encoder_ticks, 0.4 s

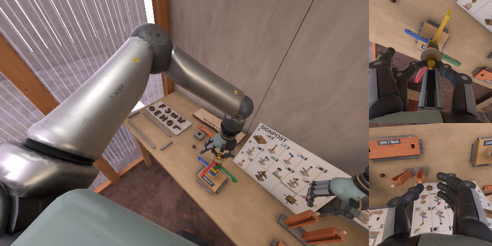R joints 110 69 -119 112 -76 14 66, 423 -358 290, -12 16 -98, 41 91 10, 27, tips 0 -23 145, 23 21 147, 0 22 147, -23 22 147. L joints 110 2 -127 94 -54 17 -93, 508 3 259, 0 3 -100, -6 -100 -3, 15, tips 0 18 144, 23 -78 145, 0 -15 145, -23 -81 144. Torso joints 927. Base. Camera 130 27 834, 64 26 -72, 37 -93 0
3294,2830,694,3326,1179,2203,2800,27,0,-23,145,23,21,147,0,22,147,-23,22,147,3295,2068,602,3114,1431,2244,993,15,0,18,144,23,-78,145,0,-15,145,-23,-81,144,927,0,0,2048

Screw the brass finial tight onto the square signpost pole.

3294,2830,694,3325,1179,2203,2799,28,0,-24,145,23,21,147,0,22,147,-23,22,147,3312,2057,577,3122,1465,2251,835,0,0,-3,135,23,-79,145,0,14,131,-23,-78,145,927,0,0,2048
